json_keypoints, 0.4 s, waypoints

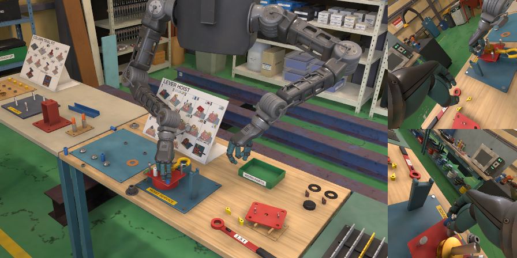R 490 -8 79, 3 3 -100, 98 21 3, 10, tips 14 34 125, 24 58 126, 6 59 125, -10 43 56. L 474 265 215, -1 0 -100, -70 72 1, 26, tips 15 -26 124, 23 -67 125, 6 -67 125, -10 -40 66. Base. Camera 1636 538 947, -83 -32 -46, -37 93 2
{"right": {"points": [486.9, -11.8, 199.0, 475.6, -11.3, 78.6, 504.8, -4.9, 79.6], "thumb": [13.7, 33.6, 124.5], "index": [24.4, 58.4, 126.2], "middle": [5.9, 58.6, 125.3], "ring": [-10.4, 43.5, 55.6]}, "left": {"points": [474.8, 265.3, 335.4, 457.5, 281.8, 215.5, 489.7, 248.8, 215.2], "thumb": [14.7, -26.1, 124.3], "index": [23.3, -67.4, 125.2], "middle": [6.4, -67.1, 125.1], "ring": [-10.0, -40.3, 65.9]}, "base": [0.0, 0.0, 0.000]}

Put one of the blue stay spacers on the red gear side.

{"right": {"points": [487.1, -11.9, 198.5, 466.3, -13.5, 77.8, 514.5, -3.0, 79.4], "thumb": [14.2, 25.3, 124.4], "index": [23.8, 69.6, 125.7], "middle": [5.9, 68.1, 125.2], "ring": [-10.4, 42.3, 60.8]}, "left": {"points": [474.8, 265.4, 335.4, 457.4, 282.0, 215.5, 489.8, 248.8, 215.2], "thumb": [14.5, -26.2, 124.3], "middle": [6.5, -67.1, 125.1], "ring": [-10.0, -40.2, 65.9]}, "base": [0.0, -0.1, 0.000]}
